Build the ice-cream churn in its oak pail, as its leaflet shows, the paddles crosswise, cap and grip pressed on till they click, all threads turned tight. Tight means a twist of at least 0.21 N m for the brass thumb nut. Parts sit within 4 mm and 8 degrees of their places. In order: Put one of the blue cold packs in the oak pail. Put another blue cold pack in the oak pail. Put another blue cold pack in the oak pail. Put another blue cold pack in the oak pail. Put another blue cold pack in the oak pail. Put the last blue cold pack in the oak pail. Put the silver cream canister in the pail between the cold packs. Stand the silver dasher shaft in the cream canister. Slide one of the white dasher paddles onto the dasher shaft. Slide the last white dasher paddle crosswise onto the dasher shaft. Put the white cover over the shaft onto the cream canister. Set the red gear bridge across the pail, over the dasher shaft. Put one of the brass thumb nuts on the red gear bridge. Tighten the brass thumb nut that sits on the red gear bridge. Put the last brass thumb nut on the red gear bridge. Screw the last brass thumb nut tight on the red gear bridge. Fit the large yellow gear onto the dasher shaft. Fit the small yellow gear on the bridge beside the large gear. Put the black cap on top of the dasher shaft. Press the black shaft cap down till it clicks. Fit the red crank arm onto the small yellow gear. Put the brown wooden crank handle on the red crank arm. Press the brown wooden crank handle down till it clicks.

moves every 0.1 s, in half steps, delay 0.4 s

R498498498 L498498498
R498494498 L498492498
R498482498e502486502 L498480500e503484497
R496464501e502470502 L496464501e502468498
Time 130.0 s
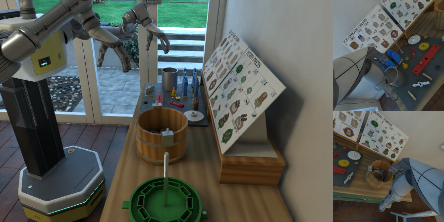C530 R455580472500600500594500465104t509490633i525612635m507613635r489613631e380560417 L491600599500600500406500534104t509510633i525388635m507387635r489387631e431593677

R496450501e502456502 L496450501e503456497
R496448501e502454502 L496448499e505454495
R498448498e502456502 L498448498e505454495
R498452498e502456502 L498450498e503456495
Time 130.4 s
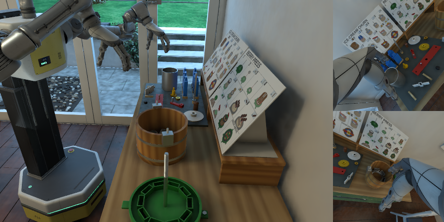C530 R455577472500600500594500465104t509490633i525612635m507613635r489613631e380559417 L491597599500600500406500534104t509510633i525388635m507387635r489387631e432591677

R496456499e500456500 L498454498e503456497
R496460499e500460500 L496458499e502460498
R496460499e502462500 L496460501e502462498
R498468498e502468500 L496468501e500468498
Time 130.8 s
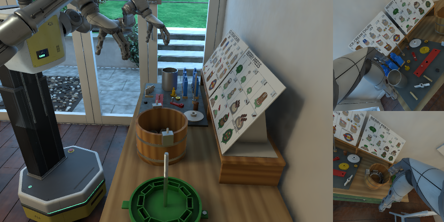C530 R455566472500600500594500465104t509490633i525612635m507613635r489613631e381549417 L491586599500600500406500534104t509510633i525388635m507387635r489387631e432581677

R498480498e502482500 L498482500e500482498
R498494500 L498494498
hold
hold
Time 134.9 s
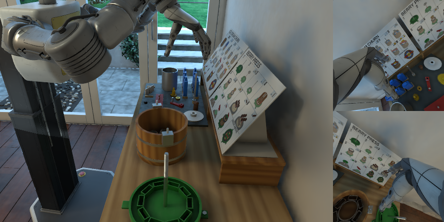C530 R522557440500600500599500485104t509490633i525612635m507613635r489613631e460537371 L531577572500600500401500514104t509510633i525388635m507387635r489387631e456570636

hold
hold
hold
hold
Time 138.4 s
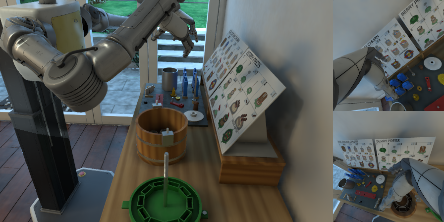C530 R509553466476567571593537497104t509490633i525612635m507613635r489613631e456555367 L531577572500600500401500514073t509510633i517388634m506453581r489457572e456570636

R526394421607516593500e460578497
R537418415605506605500e464572501
R544448423603492619500e470564505
R552480437598478631500e476556509
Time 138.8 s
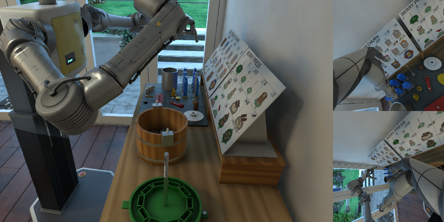C530 R505531469474494596572566524104t509490633i525612635m507613635r489613631e450569364 L531577572500600500401500514073t509510633i517388634m506453581r489457572e456570636

R562510450594468639500e480550511
R565534456592462641500e482546511
R565548458590458637500e484538510
R561556462588458631500e484530506
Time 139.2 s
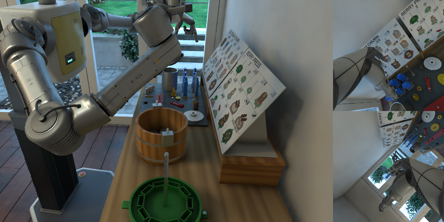C530 R514510452514425564520566573104t509490633i525612635m506613635r489613631e442582363 L530577572500600500401500514073t509510633i517388634m506453581r489457572e456570636

R553564470584458625500e486524504
R540576487580458622500e486520504
R526586503578456622500
R510588512573458618500
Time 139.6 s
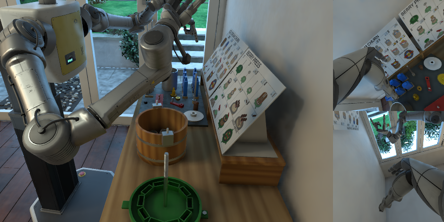C530 R530516440576442528462494592104t509490633i525612635m506613635r489613631e437590365 L531577572500600500401500514073t509510633i517388634m506453581r489457572e456570636

R494580504563464608500e478506489
R477572471545478595500e459494473
R458586417518496581500e419478450
R440608370488512564500e384462435
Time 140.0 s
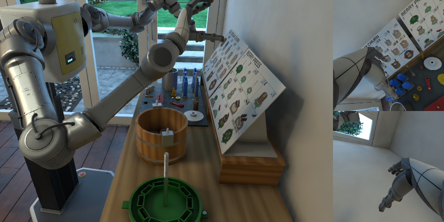C530 R541534437592504540480418553104t509490633i525612635m506613635r489613631e434593365 L531577572500600500401500514073t509510633i517388634m506453581r489457572e456570636

R424622358467518551500e370452436
R416618372457514545500e379444448
R411606391457508543500e395436459
R407592411459504541500e407432467
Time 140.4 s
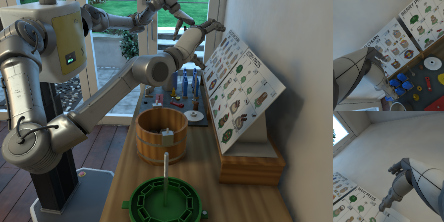C530 R537554432566544561538410524104t509490633i525612635m506613635r489613631e424593359 L531577572500600500401500514073t509510633i517388634m506453581r489457572e456570636

R404580427461500539500e421430476
R404564439465496537500e436428482
R409552449469494535500e450430487
R415542459471492533500e464436491
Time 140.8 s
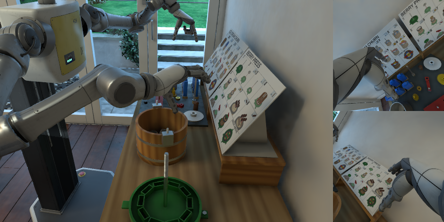C530 R522577407553573542565433536104t509490633i525612635m506613635r489613631e398582348 L530576572500600500401500514073t509510633i517388634m506453581r489457572e456570636

R423534468475490531500e472438493
R433526476479490527500
R442518482483490522500
R454512487487492518500
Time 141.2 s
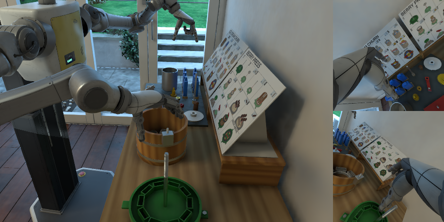C530 R501594391530593521579463550104t509490633i525612635m506613635r489613631e382568344 L530577572500600500401500514073t509510633i517388634m506453581r489457572e456570636

R464508491490494514500
R474504495494496510500
R486502498496498506500
R494500498
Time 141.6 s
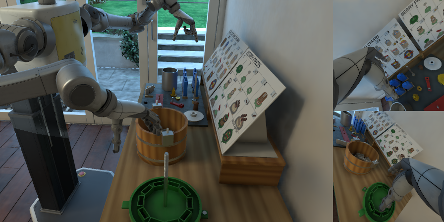C530 R483601384508600505580490560104t509490633i525612635m506613635r489613631e376558343 L531577572500600500401500514073t509510633i517388634m506453581r489457572e456570636

hold
hold
hold
hold
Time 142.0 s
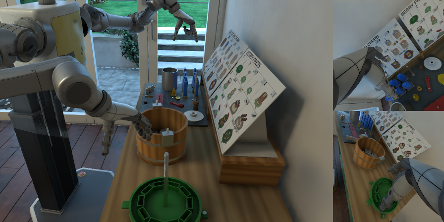C530 R478603382500600500578500562104t509490633i525612635m506613635r489613631e374554343 L530577572500600500401500514073t509510633i517388634m506453581r489457572e456570636

hold
R496496502
hold
hold
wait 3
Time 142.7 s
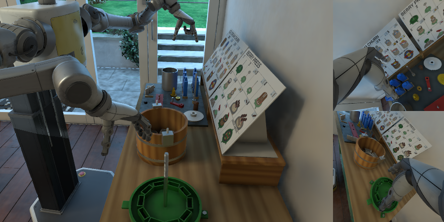C530 R478603382500600500578500562104t509490633i525612635m506613635r489613631e374553343 L531577572500600500401500514073t509510633i517388634m506453581r489457572e456570636

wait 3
L500510502500512500500t501495501i500508502
L500524504500526500500t501491501i499512502
L502538506500542500500t502489501i500514501
L504548508500552500500t502490500i500511500
L506556508498558500500t502491500i500509500
L504560508498562500500t502491500i500509500
L504560508500564498500t502490500i500510500
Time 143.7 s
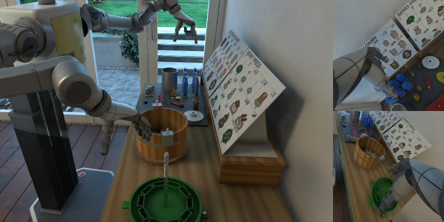C530 R478603382500600500578500562104t509490633i525612635m506613635r489613631e374553343 L531579572500600500403500523065t509505634i517395636m506453581r489457572e455571636

L506558508500564498500t502490500i500510500
L506558508500564500500t502491500i500510500e515526482
L506556508500564500500t502491500i500505500
L506558508500564500500t500499500i500505499
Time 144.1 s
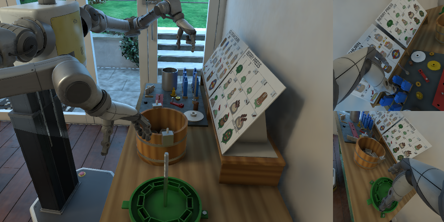C530 R477603382500600500578500562104t509490633i525612635m506613635r489613631e374553343 L532589573499600500417499555048t511495634i516407636m506453581r489457572e450577638

L506558508500562500500t501486498i502518496m500500497r500499498
L504554506500558498500t500502500i500501500m500499500r500499500
L502552506500550498500t500499500r500500501
L500548504500532500500t499502501r500501501
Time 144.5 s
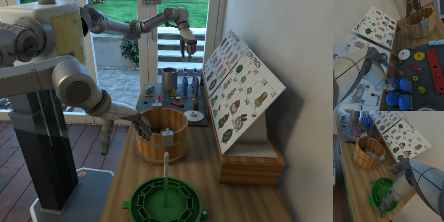C530 R478603382500600500578500562104t509490633i525612635m506613635r489613631e374553343 L534603575500600500455500590029t513482634i517420636m506454581r489457572e451581635

L500542502502516500500t500499500i499497500
L498526502
L498508502
hold
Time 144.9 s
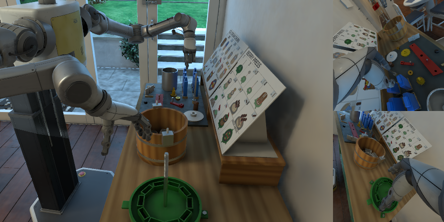C530 R478603382500600500578500562104t509490633i525612635m506613635r489613631e374553343 L535615576500600500495500600023t514478634i517425635m507453580r489456571e458585630

hold
hold
hold
hold
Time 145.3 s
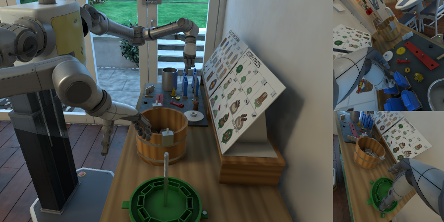C530 R478603382500600500578500562104t509490633i525612635m506613635r489613631e374553343 L535621576500600500503500600024t514477634i516422635m507453581r489457571e459587628

L496496502
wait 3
L500518500
L500538500
L498542500
L498532498
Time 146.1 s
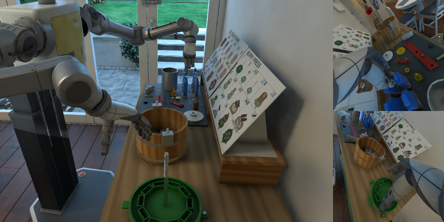C530 R478603382500600500578500562104t509490633i525612635m506613635r489613631e374553343 L535621577500600500502500600024t514477634i516422635m507453581r489457571e458587628

L498526500
L498522502
L498512502
L498502500
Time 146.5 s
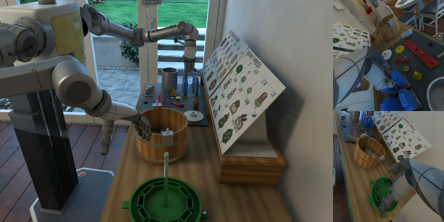C530 R478603382500600500578500562104t509490633i525612635m506613635r489613631e374553343 L535627577500600500502500600024t514477634i516422635m507453581r489457571e458590627

hold
Lt501497500i500503500
Lt501495500i500505500
hold
